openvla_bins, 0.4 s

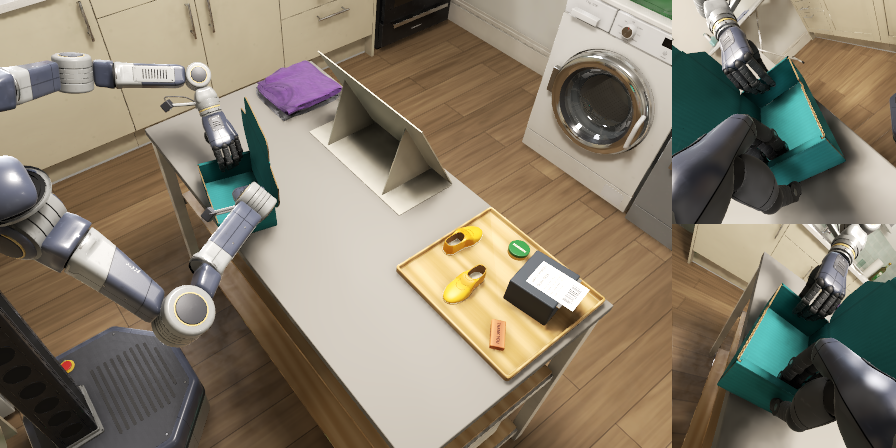R -225 -12 1406, -3 57 82, -32 -78 53, 5, tips 15 34 124, 21 54 125, 4 55 125, -13 56 122, -27 58 109. L -313 -166 1540, 5 71 70, -47 -60 65, 24, tips 15 -24 125, 21 -64 126, 4 -63 126, -13 -66 121, -27 -67 109. Base. Camera 1111, 0 -65 -76

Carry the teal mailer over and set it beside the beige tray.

128 128 128 128 128 128 0 128 131 126 128 126 127 128 127 127 129 126 128 128 128 128 128 128 128 128 128 128 32 128 124 127 128 130 128 128 125 128 128 127 128 127 126 128 128 128 128
